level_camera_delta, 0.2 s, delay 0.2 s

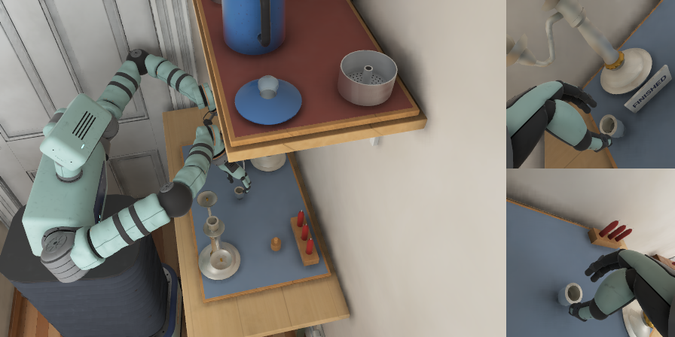R -78 1188 893, 0 100 0, 80 0 -60, 46, tips 13 10 104, 20 69 105, 5 69 105. L -94 1187 1137, 0 100 0, -98 0 -19, 45, tips 13 -10 105, 20 -68 105, 6 -68 105. Base. Camera 1273, -2 78 63, 100 3 0

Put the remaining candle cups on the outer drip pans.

R501522500500500500501t500500501i500500500m500500500 L500521499500500500501t500500500i500501500m500500500 B500500500
